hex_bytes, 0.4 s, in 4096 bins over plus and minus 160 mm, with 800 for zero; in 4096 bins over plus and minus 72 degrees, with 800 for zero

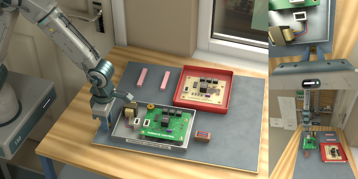R -148 1091 1045, 0 100 0, -27 0 -96, 22. Base. Camera 1122, -3 67 74, 100 5 0

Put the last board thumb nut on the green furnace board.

8978076168008006F9D74800800800
